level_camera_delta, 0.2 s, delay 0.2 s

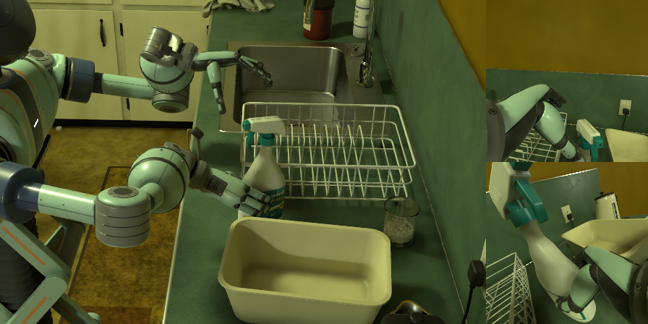R 43 991 1351, 64 59 49, 62 -2 -78, 52, tips 14 15 124, 20 83 125, 3 81 125, -13 77 121. L 12 766 1405, 54 68 -50, -84 38 -38, 96, tips 15 12 123, 21 -106 124, 4 -106 125, -13 -107 121. Camera 1097, 1 56 83, 100 -1 0

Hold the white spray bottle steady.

R497523502504496492485t506543486i500475496m502485497r500495499 L505529508500502500500t500500500i500500500m500500500r500500500
